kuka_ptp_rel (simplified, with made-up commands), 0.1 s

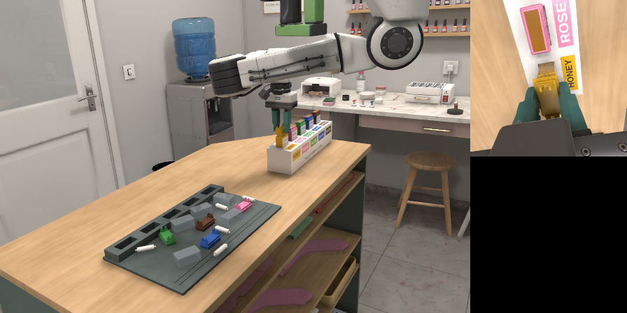R joints -44 80 93 106 -80 -90 9, 747 -79 149, 0 0 -100, -95 -31 0, 28. Torso joints 526. Base. Camera -157 830 531, 74 -58 -35, -63 -77 -6

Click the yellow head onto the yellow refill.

PTP_REL {A1 0.10, A2 -0.51, A3 0.29, A4 -0.41, A5 0.56, A6 0.21, A7 0.24}
GRIP(0.2)
